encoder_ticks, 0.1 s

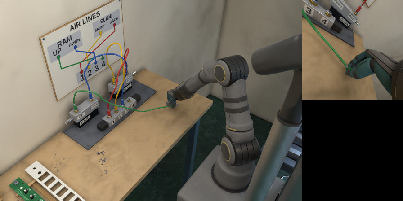R joints 35 24 10 121 62 -9 -62, 470 -198 887, 2 -5 -100, 86 -50 4, 8, tips 13 28 105, 18 49 106, 4 49 105. Torso joints 558. Base. Camera -116 695 1900, 46 -57 -68, -78 -62 0
2447,2318,2165,3429,2752,1951,1344,8,13,28,105,18,49,106,4,49,105,558,0,0,2048

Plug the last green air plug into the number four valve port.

2560,2287,2311,3475,2645,1860,1586,0,15,49,97,17,37,101,3,43,102,558,0,0,2048
